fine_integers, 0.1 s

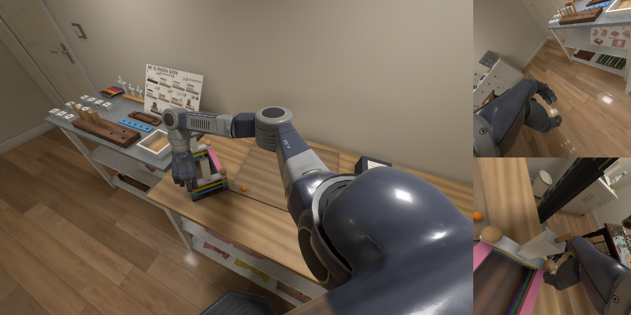R 519 -123 120, 17 8 -98, -95 27 -14, 27, tips 15 26 124, 24 68 125, 6 68 125, -10 41 66, -22 39 59. L 386 411 250, 0 0 -100, -99 -17 0, 32, tips 15 -23 124, 23 -70 125, 7 -70 125, -10 -40 66, -22 -39 59. Base. Head -34 46. Camera 100 -44 656, 57 -39 -72, -56 -83 0
51850,-12311,11982,-17896,23551,-560,2743,1479,2565,12400,2402,6829,12511,616,6787,12542,-1001,4056,6562,-2170,3902,5940,38592,41086,25028,24039,-20223,26,3168,1510,-2346,12447,2334,-6984,12504,651,-7044,12506,-985,-4015,6584,-2170,-3909,5925,0,0,0,-6001,8043

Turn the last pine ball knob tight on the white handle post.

51844,-12362,11980,-17891,23546,-604,2226,1513,2588,12412,2356,6490,12518,615,6315,12503,-1003,4059,6578,-2079,3910,5859,38563,41060,25055,24043,-20225,16,3221,1515,-2320,12430,2333,-6989,12501,645,-7073,12516,-989,-4008,6585,-2101,-3890,5842,-6,-3,-2,-5994,8041
